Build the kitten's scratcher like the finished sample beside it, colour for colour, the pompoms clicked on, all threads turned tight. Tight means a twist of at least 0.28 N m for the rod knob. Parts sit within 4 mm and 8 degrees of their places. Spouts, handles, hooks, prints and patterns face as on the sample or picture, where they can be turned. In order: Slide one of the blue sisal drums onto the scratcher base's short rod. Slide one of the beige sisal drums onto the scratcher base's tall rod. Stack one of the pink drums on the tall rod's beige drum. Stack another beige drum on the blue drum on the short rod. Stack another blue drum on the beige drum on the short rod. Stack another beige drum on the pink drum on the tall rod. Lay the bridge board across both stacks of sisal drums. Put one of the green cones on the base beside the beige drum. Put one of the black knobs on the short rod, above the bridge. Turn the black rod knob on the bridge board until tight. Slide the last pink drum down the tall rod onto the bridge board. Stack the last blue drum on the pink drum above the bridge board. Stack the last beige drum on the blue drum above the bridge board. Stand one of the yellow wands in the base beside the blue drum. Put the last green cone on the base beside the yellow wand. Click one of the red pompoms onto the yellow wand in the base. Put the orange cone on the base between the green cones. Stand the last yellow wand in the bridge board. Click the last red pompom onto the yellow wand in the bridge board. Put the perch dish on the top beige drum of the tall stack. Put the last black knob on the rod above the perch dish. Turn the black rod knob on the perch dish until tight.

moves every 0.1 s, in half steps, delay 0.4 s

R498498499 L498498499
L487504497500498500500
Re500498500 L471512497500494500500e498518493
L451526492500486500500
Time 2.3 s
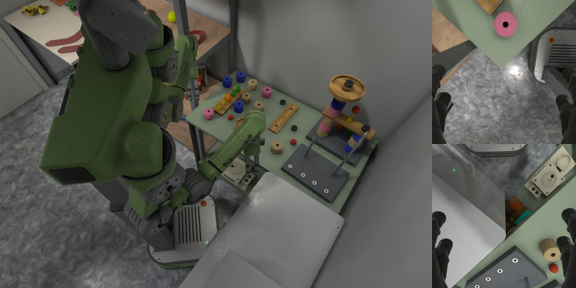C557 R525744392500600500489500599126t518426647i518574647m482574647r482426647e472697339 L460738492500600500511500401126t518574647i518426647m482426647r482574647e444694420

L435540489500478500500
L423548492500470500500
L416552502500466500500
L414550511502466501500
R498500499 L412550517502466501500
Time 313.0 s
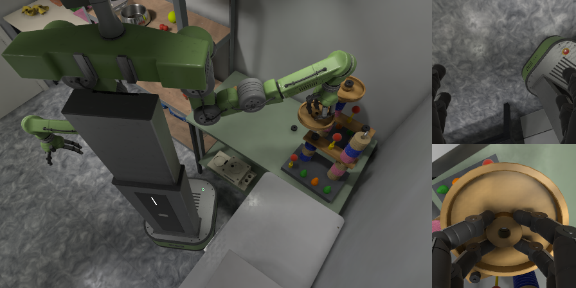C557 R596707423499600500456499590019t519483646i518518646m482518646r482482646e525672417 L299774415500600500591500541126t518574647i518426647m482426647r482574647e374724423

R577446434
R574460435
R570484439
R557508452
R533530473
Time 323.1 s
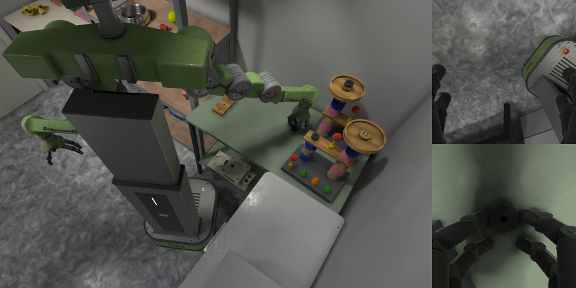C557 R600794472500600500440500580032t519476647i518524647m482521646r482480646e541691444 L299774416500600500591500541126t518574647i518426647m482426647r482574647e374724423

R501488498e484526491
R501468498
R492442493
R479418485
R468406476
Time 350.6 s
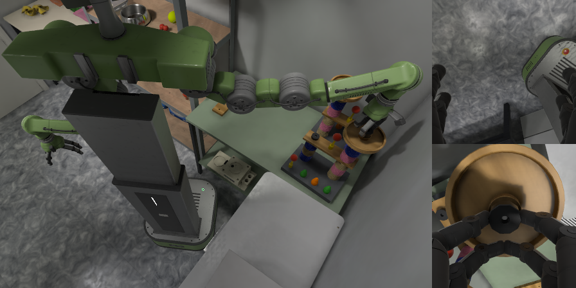C557 R629699398500600500414500450027t518480646i518523646m482504639r482495639e556657405 L300774415500600500591500541126t518574647i518426647m482426647r482574647e374723423

R509496489498622499500
R506496487498622499500
R503496487500622500500
R499496486501622498500
R496496486500622500500
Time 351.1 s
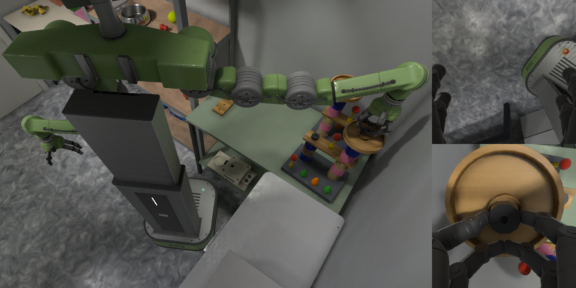C557 R634699397500600500420499560027t518480646i518522646m482505640r482495640e560655405 L300774415500600500591500541126t518574647i518426647m482426647r482574647e374723423

R493496486500622500500
R489496488500622500500
R485496490498620499500
R484496491498622499500
R481496494500622500500
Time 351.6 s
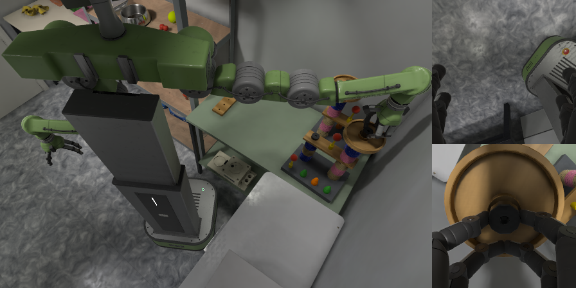C557 R636699393500600500514500599027t518480646i518522646m482505640r482495640e561651402 L299774415500600500591500541126t518574647i518426647m482426647r482574647e374723423

R480496499500622500500
R479498503500620500500
R479498506500618500500
R482498508500612500500
R485496511500604500500
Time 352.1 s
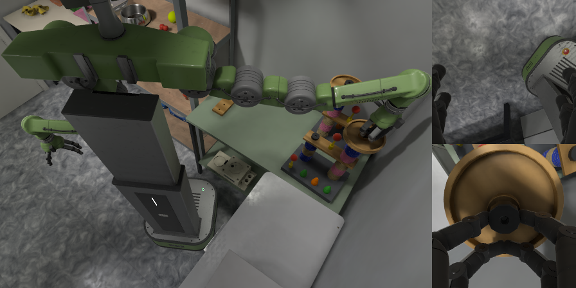C557 R633699390500600500594500535027t518479646i518522646m482505640r482495640e559657401 L299774415500600500591500541126t518574647i518426647m482426647r482574647e374723423

R488496511500578500500
R493496508500540500500
hold
hold
R497498500500500500500
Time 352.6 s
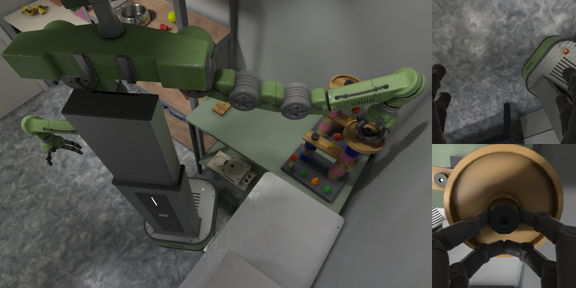C557 R629699390500600500580500440027t518479646i518522646m482505640r482495640e558664401 L299774415500600500591500541126t518574647i518426647m482426647r482574647e374723423

hold
hold
hold
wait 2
Rm500471478r500529479
Rt501536480
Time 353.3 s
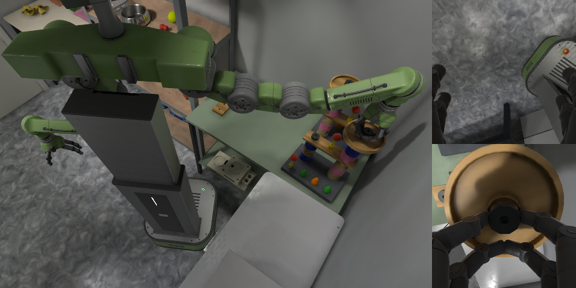C557 R628699391499600499568500426027t518480646i518522646m482505640r482495640e557664401 L299774415500600500591500541126t518574647i518426647m482426647r482574647e374723423

Rt501535481i500451469m500472479r500527480
R499498502500502500500t500518493i500473489m500487492r500512492
R497498503501504498500t499500500i500499500m500503500r500497500
R497498503501506498500t499499500i500501500m500505500r500496500
Rt500499500i500501500m500505501r500495501
R501498498500474500500t500499500i500501500m500504501
R507498495500426500500t500498500i500502500m500503501r500496501
R512498492500392500500t501493500i500506500m500514504r500486504
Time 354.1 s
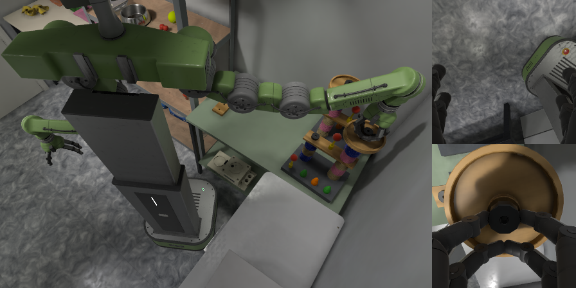C557 R628699391500600500567500426029t518478646i518523647m482506640r482494640e557664401 L299774415500600500591500541126t518574647i518426647m482426647r482574647e374723423

R514498493500380500500t501493500m500516504r500484504
R517496496500378500500t501496500i500503500m500514504r500486504
R516496500500378500500t500501500i500499500m500508502
R516496506501378498500i500498500r500496502
R512498510501378498500m500502501
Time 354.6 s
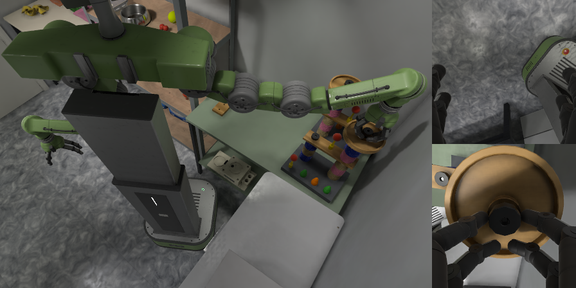C557 R630699390500600500591500459038t518474646i518528647m482514642r482486642e558661401 L299774415500600500591500541126t518574647i518426647m482426647r482574647e374723423

R512498513500378497500
R510498516498378499500
R506498518500378500500m500499500
R500496518500378500500
R497498519501378498500
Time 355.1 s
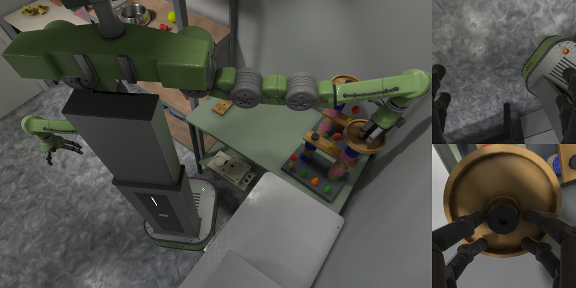C557 R634699391499600500579500562042t518472646i518529647m482528646r482471646e559652401 L299774415500600500591500541126t518574647i518426647m482426647r482574647e374723423

R493498518501378498500
R489498516500378500500e492510509
R484498515500378500500e492522509
R483498514500378500500e488520508
R481496510500376500500e485516505 Le500498500
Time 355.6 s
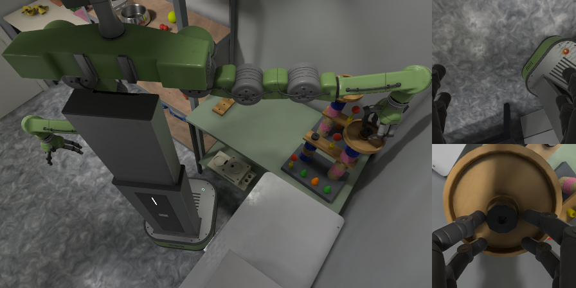C557 R636699395500600500482500598041t518472646i518529647m482528647r482471647e560646403 L299774415500600500591500541126t518574647i518426647m482426647r482574647e374723423

R478498505500376500500e486516504
R477500499500378500500e484514500
R479500497500378500500e486510498
R480498493500378500500e487510497
R481498489500376500500e488510495
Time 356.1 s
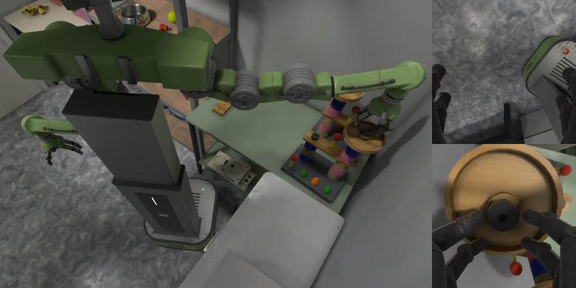C557 R633699398500600500409500541041t518472646i518529647m482528647r482471647e557649405 L299774415500600500591500541126t518574647i518426647m482426647r482574647e374724423

R483498486500376500500e492508493
R487498484500378500500e494500492
R493498481500378500500e498498490
R496498486500406500500e501496493
R497500495500454500500e503500497
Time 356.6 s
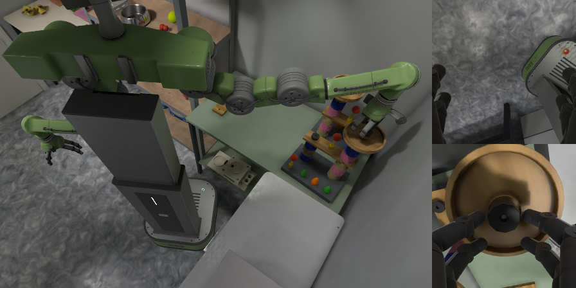C557 R628699397500600500428500431041t518472646i518529647m482528647r482471647e553653405 L299774415500600500591500541126t518574647i518426647m482426647r482574647e374724423

hold
R497498500
Ri500499500
R497498500500502500500t500506500i500493500m500494500r500506500
R497498500500504500500t500511500i500488500m500488500r500512500
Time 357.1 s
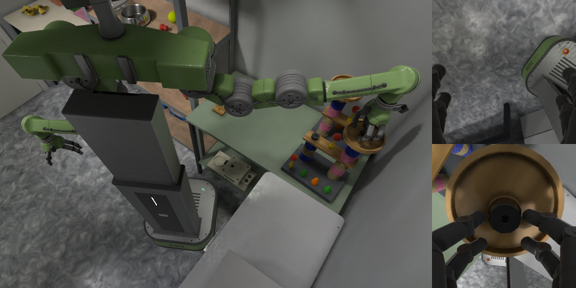C557 R627699394500600500505500400041t518472646i518529647m482528647r482471647e552653403 L299774415500600500591500541126t518574647i518426647m482426647r482574647e374724423

R498498506500534500500t500511500i500488500m500488500r500512500
R500498513500578500500t500500499i500497499m500499500r500501500
R503500518500610500500t500515493i500476489m500482491r500518491
R507500519500620500500t500528485i500459476m500466479r500535479
R510498516500620500500t500536480i500451467m500459471r500541471
R512496513500622500500m500472480r500528480
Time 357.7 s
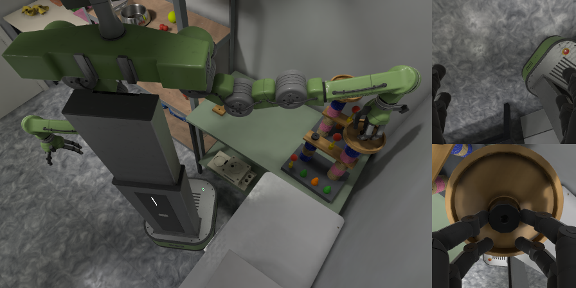C557 R627699394500600500496500400030t518478647i518524648m482519647r482481647e552653403 L299774415500600500591500541126t518574647i518426647m482426647r482574647e374724423

R515496510500622500500t500536480i500449467m500470480r500530480
R516496506500622500500
R514496502498620499500
R514496499498620499500
R512496495498622499500
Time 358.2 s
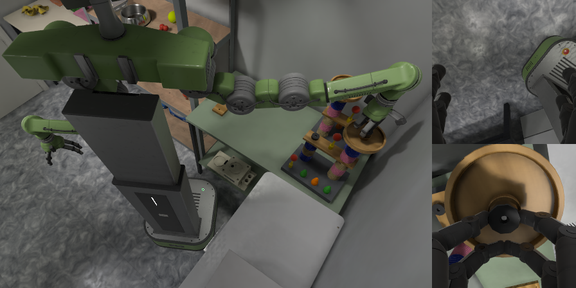C557 R629699398500600500413500451027t518479645i518522646m482505639r482495639e556658405 L300774415500600500591500541126t518574647i518426647m482426647r482574647e374724423

R511496491501622498500
R509496489501622498500
R506496487500622500500
R502496486500622500500
R497496485498622499500
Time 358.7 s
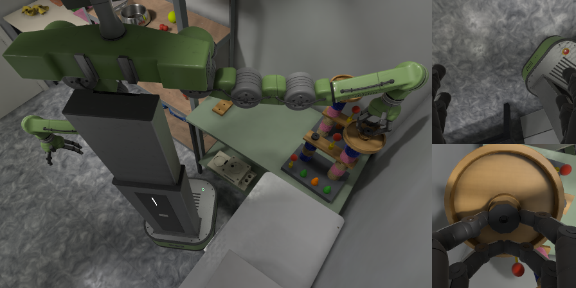C557 R634699398500600500415500553027t518479645i518522646m482504640r482495640e560656405 L300774415500600500591500541126t518574647i518426647m482426647r482574647e374724423

R495496485498622499500
R490496487500620500500
R486496488500622500500
R485498490500622500500
R484498494500602500500
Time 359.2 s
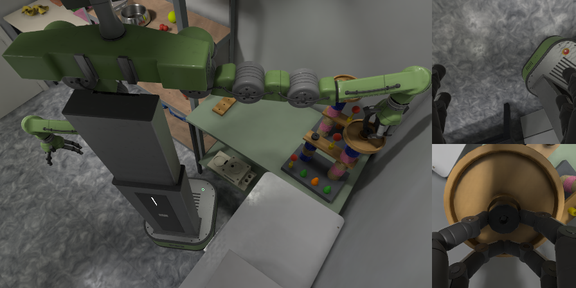C557 R636699393500600500506500600027t518479645i518522646m482504640r482495640e561651403 L299774415500600500591500541126t518574647i518426647m482426647r482574647e374724423

R489496498500570500500
R492496501500548500500
R490496502500542500500
R492496503500540500500
R492498503500540500500
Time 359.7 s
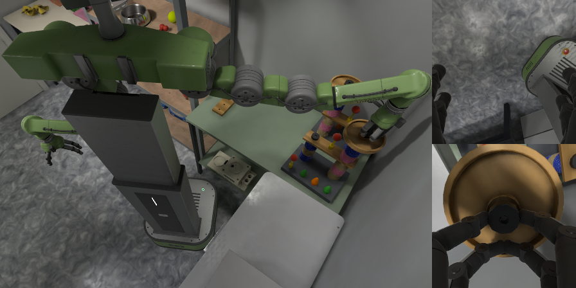C557 R633699390500600500588500547027t518479645i518522646m482504640r482495640e560656401 L299774415500600500591500541126t518574647i518426647m482426647r482574647e374724423

R489496504500560500500
R483496504500590500500
R485498505500590500500
R489496507500564500500
R492496506500540500500
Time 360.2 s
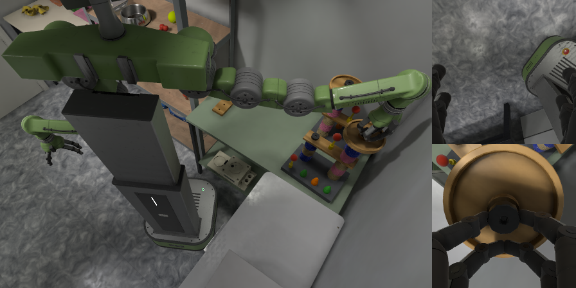C557 R632699389500600500600500509027t518479645i518522646m482504640r482495640e559660400 L299774415500600500591500541126t518574647i518426647m482426647r482574647e374724423

R495498506500530500500
R495496506500528500500
R495496506500528500500
R495498506501528498500t501536480i499450466m500470478r500530478
R495498506501528498500i499450466
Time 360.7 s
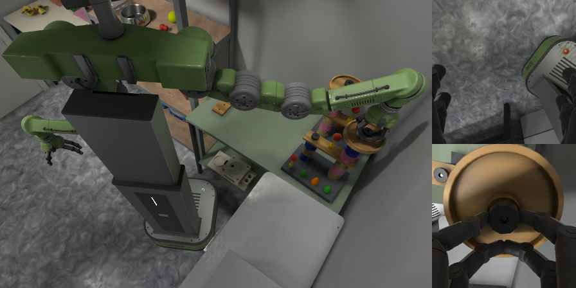C557 R629699390500600500587500451027t518479645i518522646m482504640r482495640e558664401 L299774415500600500591500541126t518574647i518426647m482426647r482574647e374724423

R496496505500524500500i499450466
R496496505500514500500i499450466
Ri499450466
Ri499450466
Ri499450466
